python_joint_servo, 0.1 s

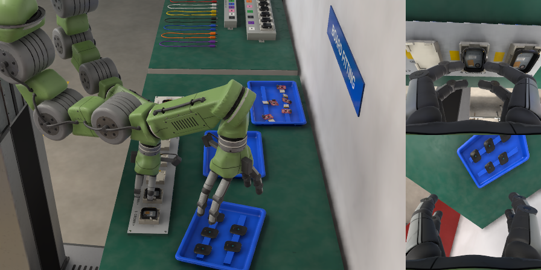R joints 20 33 57 29 105 165 36, 596 -383 1052, 0 0 -100, 65 76 0, 126, tips 18 -74 147, 18 74 147, -18 74 147, -18 -74 147. L joints -47 -17 76 38 141 128 -82, 332 -115 834, -14 -1 -99, 9 -100 0, 32, tips 18 25 131, 18 -23 131, -18 -17 129, -18 17 129. Torso joints 711. Base. Camera 653 -1370 1883, -10 83 -55, 99 12 0
right.servo_j([0.344, 0.572, 0.995, 0.502, 1.827, 2.880, 0.621])
right.gripper.move(0.126)
right.move_thumb(0.018, -0.074, 0.147)
right.move_index(0.018, 0.074, 0.147)
right.move_middle(-0.018, 0.074, 0.147)
right.move_ring(-0.018, -0.074, 0.147)
left.servo_j([-0.828, -0.302, 1.330, 0.670, 2.457, 2.228, -1.428])
left.gripper.move(0.032)
left.move_thumb(0.018, 0.025, 0.131)
left.move_index(0.018, -0.023, 0.131)
left.move_middle(-0.018, -0.017, 0.129)
left.move_ring(-0.018, 0.017, 0.129)
torso.move(0.711)
base.move(0.000, 0.000, 0.000)

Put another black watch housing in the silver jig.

left.gripper.move(0.033)
left.move_thumb(0.018, 0.026, 0.131)
left.move_index(0.018, -0.024, 0.131)
left.move_middle(-0.018, -0.016, 0.128)
left.move_ring(-0.018, 0.016, 0.128)
